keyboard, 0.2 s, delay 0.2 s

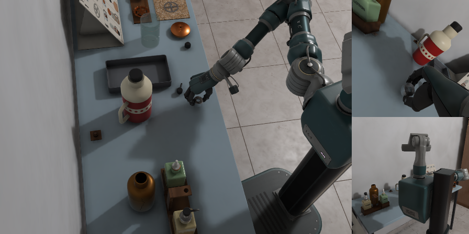R 163 1308 873, -1 100 0, -98 -1 -22, 28, tips 15 25 124, 24 69 126, 6 67 125, -10 40 61, -21 40 55. Base. Camera 1357, 5 85 52, 100 -6 0

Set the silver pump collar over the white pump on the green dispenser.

> a28 r26 s25 q6 x15 little 0 1 -1
